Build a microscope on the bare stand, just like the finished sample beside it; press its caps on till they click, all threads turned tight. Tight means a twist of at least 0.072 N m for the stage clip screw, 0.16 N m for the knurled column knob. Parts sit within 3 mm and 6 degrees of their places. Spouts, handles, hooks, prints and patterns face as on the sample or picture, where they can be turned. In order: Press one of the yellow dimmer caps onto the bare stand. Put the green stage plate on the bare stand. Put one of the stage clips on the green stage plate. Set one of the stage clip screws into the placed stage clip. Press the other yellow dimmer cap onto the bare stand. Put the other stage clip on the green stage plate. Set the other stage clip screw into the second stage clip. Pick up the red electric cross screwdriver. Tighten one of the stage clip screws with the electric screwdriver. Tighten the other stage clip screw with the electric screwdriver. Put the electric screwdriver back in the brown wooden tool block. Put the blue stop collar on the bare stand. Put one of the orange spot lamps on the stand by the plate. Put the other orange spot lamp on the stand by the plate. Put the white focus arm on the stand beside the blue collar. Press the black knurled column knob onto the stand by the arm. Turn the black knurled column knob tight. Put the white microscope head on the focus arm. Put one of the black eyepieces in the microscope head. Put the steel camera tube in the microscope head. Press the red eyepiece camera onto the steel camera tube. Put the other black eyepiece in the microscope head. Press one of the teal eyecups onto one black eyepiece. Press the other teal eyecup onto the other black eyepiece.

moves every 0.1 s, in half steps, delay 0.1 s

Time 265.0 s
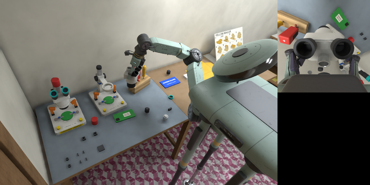C543 R498682490476596511461501408096e596657505

R420480502500540502500
R420482502500540502500
R420482502502540502500e413486468
R422486502502538502500e405504470
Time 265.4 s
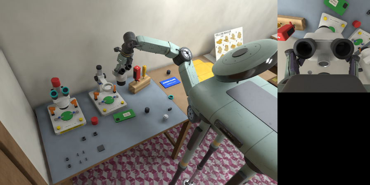C543 R481679491479596517437500423096e578654500

R422496502500538500500
R422508504500532500500
R430518503502524502500
R454528502502514502500
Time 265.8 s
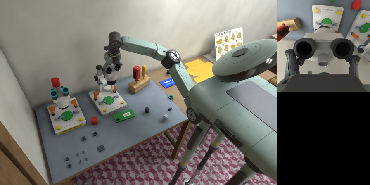C543 R463681491485596522418500442096e555655490

R478532501
R494520502
hold
R502494500
